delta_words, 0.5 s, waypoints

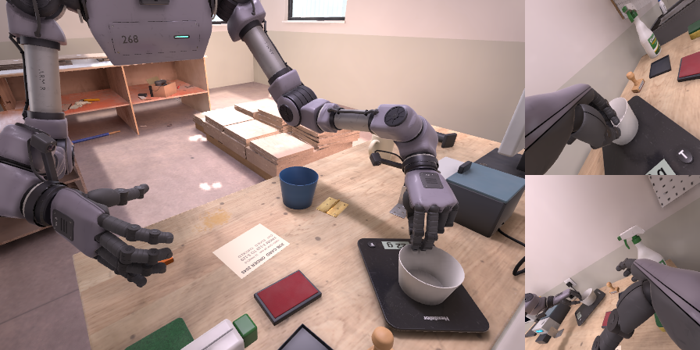R -158 258 347, 83 31 47, 49 1 -87, 96, tips 15 -34 109, 28 127 110, 5 128 111, -18 127 108, -44 120 88. L 293 387 419, 0 95 -31, 16 30 94, 1, tips 15 -40 123, 21 -58 125, 5 -54 126, -12 -43 56, -28 -40 51. Base. Camera 1370, -1 49 87, 100 2 0

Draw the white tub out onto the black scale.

R right 0t500500501i500499500m500500500r500500500l500501500 L right 10 up 63 away 36 cw 4 tipright 5 open 22t500513500i501489500m500487499r500501505l500501504 B500500500
